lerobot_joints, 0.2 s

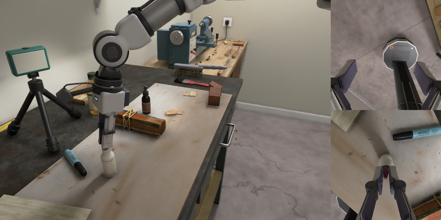R joints 103 17 43 -1 -49 -16, 746 -428 104, 18 0 -98, 0 -100 0, 10. L joints 149 0 96 0 -53 0, 563 248 333, 0 0 -100, 0 -100 0, 96. Torso joints 795. Camera 881 55 440, -47 -75 -47, -84 54 -1
{"right_j1.pos": 102.6, "right_j2.pos": 16.6, "right_j3.pos": 42.8, "right_j4.pos": -0.9, "right_j5.pos": -49.3, "right_j6.pos": -16.0, "right_grip.pos": 11, "left_j1.pos": 149.2, "left_j2.pos": 0.0, "left_j3.pos": 95.7, "left_j4.pos": 0.0, "left_j5.pos": -53.4, "left_j6.pos": 0.1, "left_grip.pos": 100, "t1.pos": 795.1}

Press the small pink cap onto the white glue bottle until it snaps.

{"right_j1.pos": 102.5, "right_j2.pos": 16.7, "right_j3.pos": 42.9, "right_j4.pos": -0.8, "right_j5.pos": -49.2, "right_j6.pos": -16.1, "right_grip.pos": 52, "left_j1.pos": 149.3, "left_j2.pos": 0.0, "left_j3.pos": 95.8, "left_j4.pos": 0.0, "left_j5.pos": -53.4, "left_j6.pos": 0.1, "left_grip.pos": 100, "t1.pos": 794.9}
